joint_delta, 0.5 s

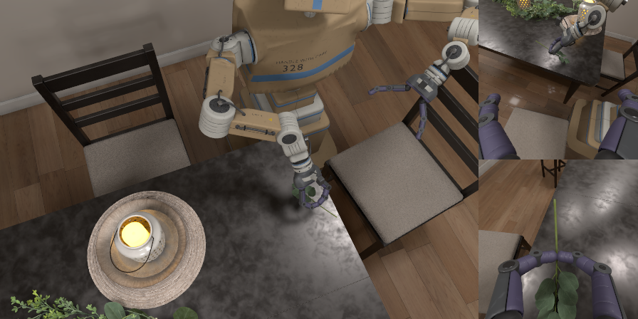R joints 116 29 -109 106 -55 -27 -119, 571 -163 72, 70 15 -70, 21 -98 0, 0, tips 0 -10 130, 0 5 131. L joints 119 52 -81 112 -53 26 -162, 430 117 237, 23 -76 -61, -92 -37 11, 126, tips 0 97 130, 0 -96 132. Torso joints 310. Camera 845 -533 1294, -38 14 -91, 35 94 0

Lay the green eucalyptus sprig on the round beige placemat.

R511584491530490496488500t500504498i500493496 L500500500500500500500499t500500500i500500500
